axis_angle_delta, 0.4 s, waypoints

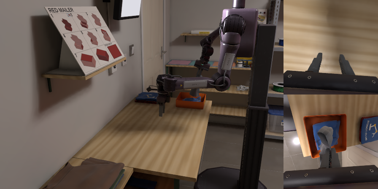R 297 -254 1003, 31 0 -95, 95 1 31, 3. L 446 272 902, 5 0 -100, 1 -100 0, 45. Base. Camera 88 1701 1512, 30 -90 -32, -95 -31 -2

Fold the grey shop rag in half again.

right position: 0.0 0.0 -1.9; gripper: 0.0
left position: 0.0 0.0 0.0
base: 0.0 0.0 0.0
